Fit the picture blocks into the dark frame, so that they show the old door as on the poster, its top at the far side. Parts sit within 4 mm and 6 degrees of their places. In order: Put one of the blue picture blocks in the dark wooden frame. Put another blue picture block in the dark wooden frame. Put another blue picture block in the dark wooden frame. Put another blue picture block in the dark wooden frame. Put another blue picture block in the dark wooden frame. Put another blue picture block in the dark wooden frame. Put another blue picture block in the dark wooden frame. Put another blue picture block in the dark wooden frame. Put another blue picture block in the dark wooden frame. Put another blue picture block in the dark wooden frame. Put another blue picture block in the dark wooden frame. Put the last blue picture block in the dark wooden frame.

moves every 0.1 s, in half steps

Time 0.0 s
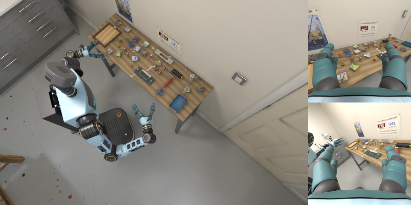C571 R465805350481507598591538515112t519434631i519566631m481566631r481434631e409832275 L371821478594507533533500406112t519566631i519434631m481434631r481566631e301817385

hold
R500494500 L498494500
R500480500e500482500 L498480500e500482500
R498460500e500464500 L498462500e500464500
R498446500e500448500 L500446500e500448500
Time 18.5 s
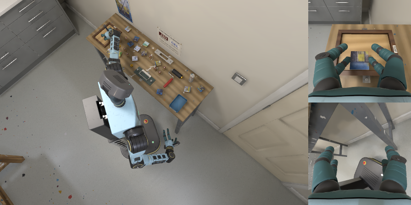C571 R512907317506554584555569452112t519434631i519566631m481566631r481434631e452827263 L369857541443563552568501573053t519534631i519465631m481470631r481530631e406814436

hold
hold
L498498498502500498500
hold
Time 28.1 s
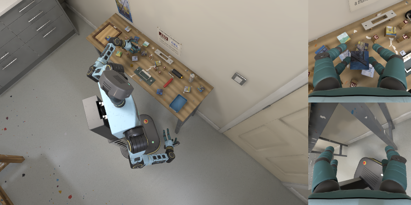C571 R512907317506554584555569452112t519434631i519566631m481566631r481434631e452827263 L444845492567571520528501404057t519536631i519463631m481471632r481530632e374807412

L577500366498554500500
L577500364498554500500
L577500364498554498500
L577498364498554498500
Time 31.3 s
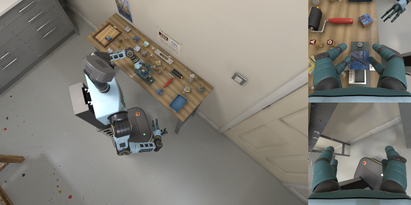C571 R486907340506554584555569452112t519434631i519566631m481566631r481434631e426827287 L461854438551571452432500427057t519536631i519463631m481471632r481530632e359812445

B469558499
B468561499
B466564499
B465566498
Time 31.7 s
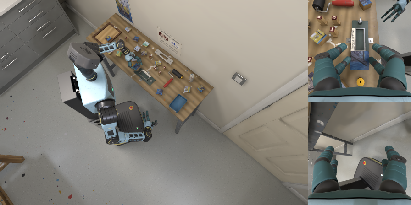C571 R466907359506554584555569452112t519434631i519566631m481566631r481434631e405827306 L441854457551571452432500427057t519536631i519463631m481471632r481530632e339812464

B464567498
B464568498
B463569499
B463569499
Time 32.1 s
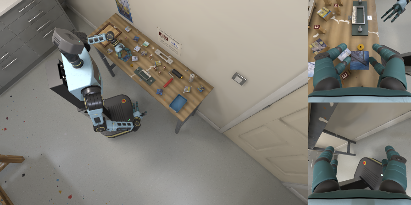C571 R442907380507554584554569452112t519434631i519566631m481566631r481434631e382827327 L418854478551571451431500427057t519536631i519463631m481471632r481530632e316812485

B463569499
B464568498
B464568498
B465566499
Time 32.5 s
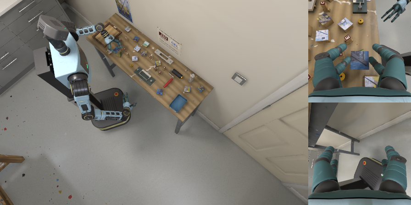C571 R419907401507554584554569451112t519434631i519566631m481566631r481434631e358827349 L395854500551571451431500427057t519536631i519463631m481471632r481530632e293812507

B466564499
B468561499
B469558499
B471554499
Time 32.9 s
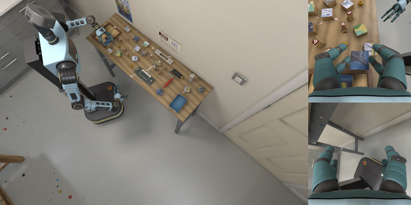C571 R398907421507554584554569451112t519434631i519566631m481566631r481434631e338827368 L375854520551571451431500428057t519536631i519463631m481471632r481530632e273812527

B473550499
B475547499
B477543499
B480538499
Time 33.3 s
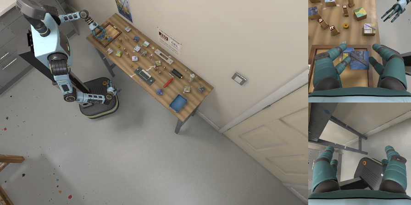C571 R382907436508554584554569451112t519434631i519566631m481566631r481434631e321827384 L359854535551571451431500428057t519536631i519463631m481471632r481530632e257812543

B483532499
B485527499
B488522499
B491517500
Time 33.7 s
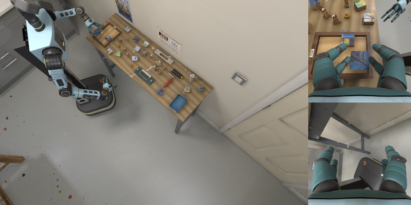C571 R372907445508554584554569451112t519434631i519566631m481566631r481434631e311827393 L349854543551571451431500428057t519536631i519463631m481471632r481530632e248812552

B495511500
hold
hold
hold
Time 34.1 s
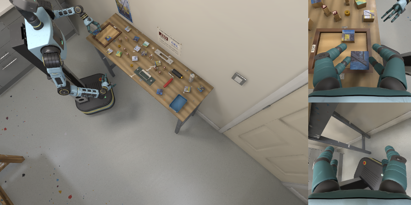C571 R370907447508554584554569451112t519434631i519566631m481566631r481434631e309827395 L347854546551571451431500428057t519536631i519463631m481471632r481530632e246812554

hold
hold
hold
L492504498500498500500
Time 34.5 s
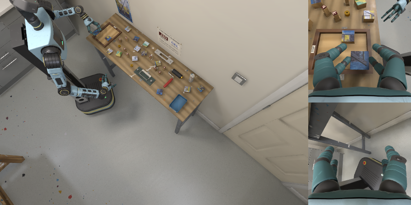C571 R370907447508554584554569451112t519434631i519566631m481566631r481434631e309827395 L348854546551571451431500428057t519536631i519463631m481471632r481530632e246812554

L487508495500494500500
L487512495
L491512496
L496512499
